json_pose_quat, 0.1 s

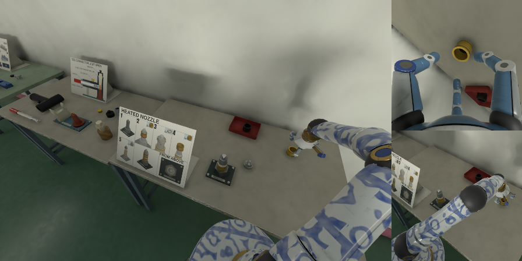R 649 -260 94, 42 -18 -89, -5 97 -22, 74, tips 0 -45 146, 39 22 147, -39 23 147. Base. Camera 19 167 753, 69 14 -71, 20 -98 0
{"arm": {"position": [0.649, -0.260, 0.094], "rotation": [0.209, -0.051, 0.971, -0.104], "gripper": 0.074, "thumb": [0.000, -0.045, 0.146], "index": [0.039, 0.022, 0.147], "middle": [-0.039, 0.023, 0.147]}, "base": [0.000, 0.000, 0.000]}

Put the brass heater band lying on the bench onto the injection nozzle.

{"arm": {"position": [0.656, -0.262, 0.088], "rotation": [0.209, -0.049, 0.971, -0.103]}}
